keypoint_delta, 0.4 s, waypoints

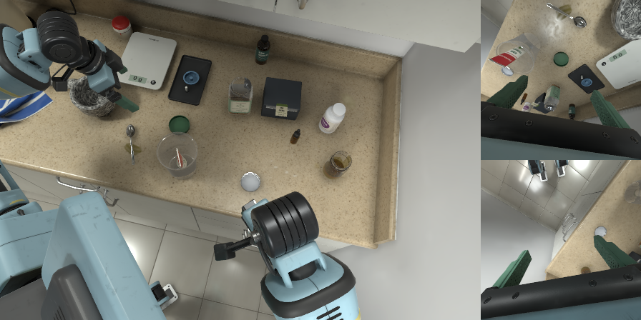R 81 633 76, 0 100 0, -55 0 84, 110. L -245 696 458, 33 94 11, -36 2 93, 110. Base. Camera 962, 5 93 36, 100 -5 0

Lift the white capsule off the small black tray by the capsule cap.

R500500500 L489575542606446511550462496 B500500500
